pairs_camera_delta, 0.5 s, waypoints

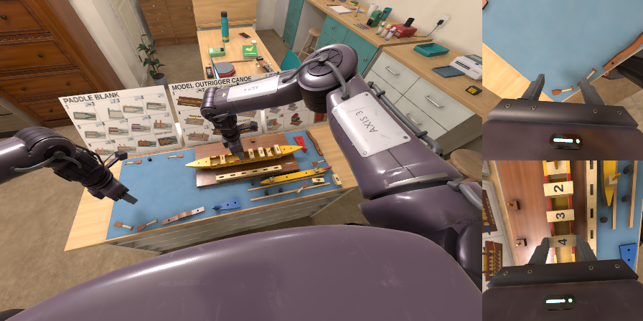R -2 -35 704, 25 48 84, 19 82 -53, 51. L -413 124 580, 0 54 84, 83 47 -30, 68. Base. Camera 682, 0 -54 -84

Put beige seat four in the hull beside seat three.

R: position x=+1 y=+1 z=+3 grip=-10 | L: position x=+0 y=+0 z=+0 | base forward=+0 left=+0 turn_left=+0.0
